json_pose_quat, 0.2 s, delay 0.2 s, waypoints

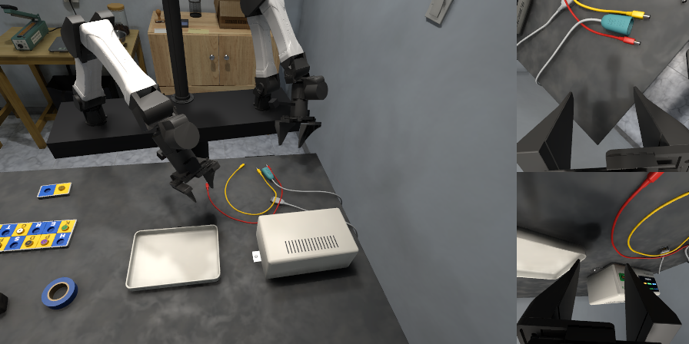R 479 2 82, 41 43 -80, -49 85 21, 56. L 324 315 79, 53 -12 -84, -74 -54 -39, 75. Camera 973 -33 657, -66 25 -71, 28 96 8
{"right": {"position": [0.479, 0.002, 0.082], "rotation": [0.260, -0.214, 0.925, 0.174], "gripper": 0.056}, "left": {"position": [0.324, 0.315, 0.079], "rotation": [0.082, -0.835, 0.471, -0.273], "gripper": 0.075}}

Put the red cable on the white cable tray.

{"right": {"position": [0.514, 0.054, 0.064], "rotation": [0.302, -0.410, 0.849, 0.143], "gripper": 0.040}}
